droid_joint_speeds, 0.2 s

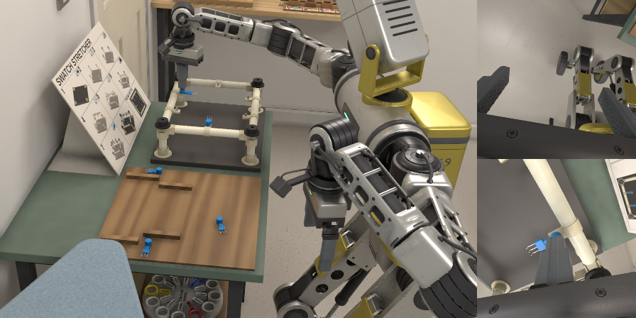R joints 78 71 -65 68 -99 102 -68, 446 -536 135, 0 0 -100, 90 -44 0, 0. L joints 89 84 -53 139 119 -112 61, 239 295 224, 0 0 -100, 0 -100 0, 110. Torso joints 349. Base. Camera 508 1121 920, -12 -84 -53, -99 11 5

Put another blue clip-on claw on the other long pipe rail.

[0.21, -0.04, 0.07, 0.04, -0.04, 0.28, 0.07, 1.00, 0.00, 0.00, 0.00, 0.00, 0.00, 0.00, 0.00, 0.00, 0.000, 0.000, 0.000, 0.00]
